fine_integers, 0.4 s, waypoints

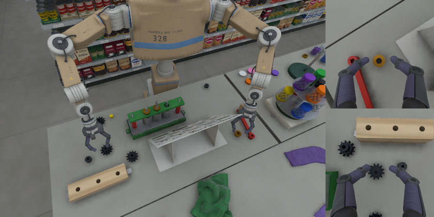R 525 -448 96, 45 8 -89, 16 -99 0, 45, tips 0 -31 146, 0 31 147. L 563 319 63, 43 -15 -89, -33 -94 0, 50, tips 0 34 146, 0 -33 146. Base. Camera 885 -230 944, -52 14 -84, 20 98 3
52454,-44757,9604,-30062,-2474,-7247,4537,0,-3138,14626,0,3059,14677,56310,31947,6295,29373,-5001,7111,5043,0,3377,14607,0,-3326,14609,0,0,0

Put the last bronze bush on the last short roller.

53850,-53864,5639,-30295,-1319,-7482,4497,0,-3144,14623,0,3018,14696,56416,31779,6335,29316,-5011,7298,5055,0,3384,14605,0,-3272,14591,1,6,2
